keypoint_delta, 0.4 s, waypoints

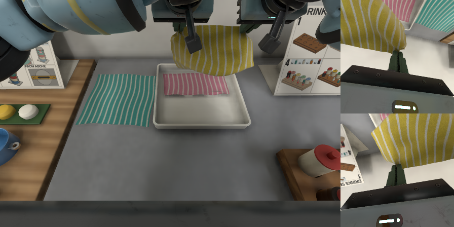R 195 206 412, 0 75 66, -100 0 -1, 3. L 22 200 409, 0 74 68, -100 -1 0, 2. Base. Head 0 55. Camera 483, 0 82 57, 100 0 0

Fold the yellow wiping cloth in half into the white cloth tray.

R500508494505506492496506492 L489504501519515485528515476 B500500500
